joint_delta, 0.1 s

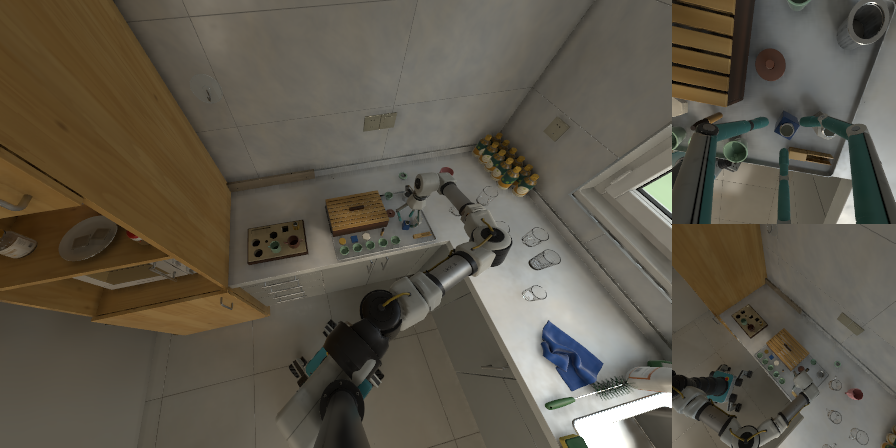R joints 80 111 -98 75 -81 73 -76, 213 -762 77, 0 0 -100, -79 -62 0, 55, tips 0 -33 200, 29 17 199, -30 17 200. Torso joints 364. Base. Head -46 59. Camera 46 -62 1074, 36 -37 -86, -72 -70 0

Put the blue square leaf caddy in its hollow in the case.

R498487460488516462489494t500501500i499499500m502499500 B500500500
